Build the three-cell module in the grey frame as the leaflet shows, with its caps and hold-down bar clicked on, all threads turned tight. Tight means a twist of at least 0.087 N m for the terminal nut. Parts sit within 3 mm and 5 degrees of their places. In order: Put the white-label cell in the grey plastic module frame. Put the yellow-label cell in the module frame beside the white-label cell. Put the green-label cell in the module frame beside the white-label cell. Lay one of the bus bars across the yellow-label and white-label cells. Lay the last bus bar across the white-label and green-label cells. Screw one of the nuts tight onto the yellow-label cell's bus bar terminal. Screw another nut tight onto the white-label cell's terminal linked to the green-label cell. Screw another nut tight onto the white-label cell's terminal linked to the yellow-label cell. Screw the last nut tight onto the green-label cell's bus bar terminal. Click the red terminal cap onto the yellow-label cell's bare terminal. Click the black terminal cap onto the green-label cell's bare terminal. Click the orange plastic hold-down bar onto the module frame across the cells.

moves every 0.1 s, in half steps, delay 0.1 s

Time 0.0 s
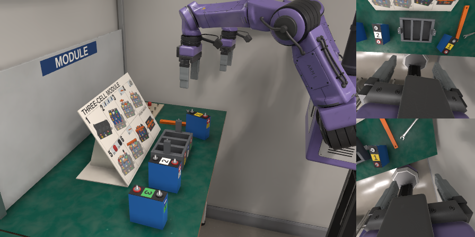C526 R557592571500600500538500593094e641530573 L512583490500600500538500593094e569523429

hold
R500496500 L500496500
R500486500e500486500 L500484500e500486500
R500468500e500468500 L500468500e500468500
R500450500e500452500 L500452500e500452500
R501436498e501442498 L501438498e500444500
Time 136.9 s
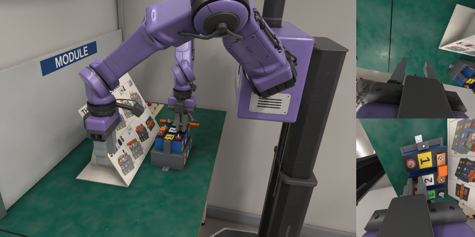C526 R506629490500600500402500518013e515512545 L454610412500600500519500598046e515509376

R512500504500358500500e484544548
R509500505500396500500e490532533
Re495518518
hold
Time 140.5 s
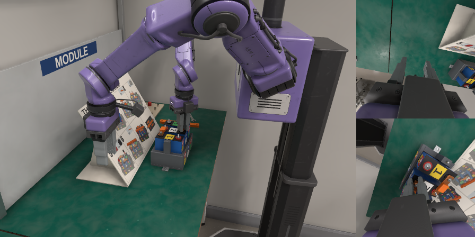C526 R508630490500600500414500450013e512518552 L454610412500600500519500598046e515510376

hold
hold
hold
hold
R498500499500526500494
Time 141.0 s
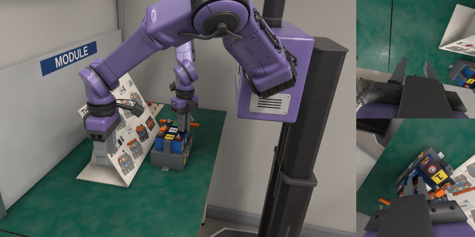C526 R508630490500600500423500436013e512521554 L454610412500600500519500598046e515509376

R496500498500556500500
R493500496499594502500e510470469
R491500495499622502500e512464459
R488500496500640500500e518458453
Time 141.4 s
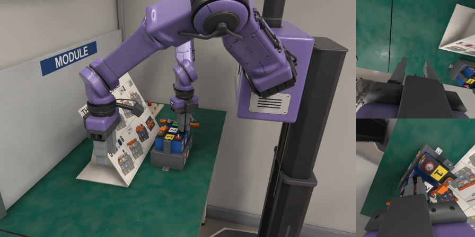C526 R508630490500600500410500457009e512518552 L454610412500600500519500598046e515509376

R487500500500648500500e521456448
R487500502500650500500e524454445
R488500505500650500500e528456442
R489500508500650500500e531456440
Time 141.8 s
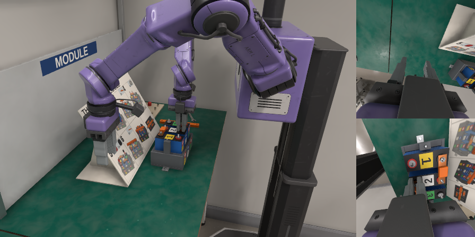C526 R506630490500600500406500534009e515511544 L454610412500600500519500598046e515509376

R491500509500642500500e532460442
R492500507499604502500e525472457
Re514484473
hold
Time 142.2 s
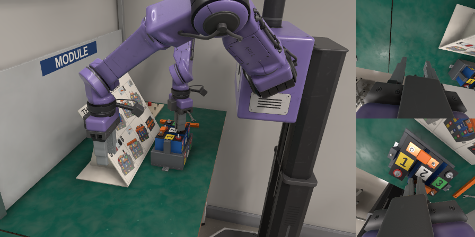C526 R505630491501600500457500590009e520505535 L455610412500600500519500598046e515509376

R497500501
hold
hold
R499500497502472501504
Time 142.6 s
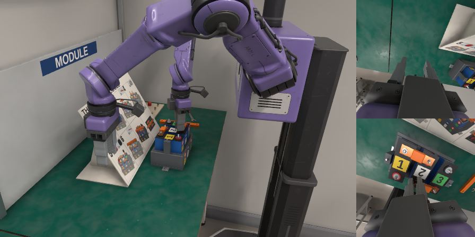C526 R504630491500600499467501594009e521504534 L455610412500600500519500598046e515509376

R500500496502442501500
R504500493500404500500e478528543
R508500493500378500500e471538555
R510500494500360500500e470544561
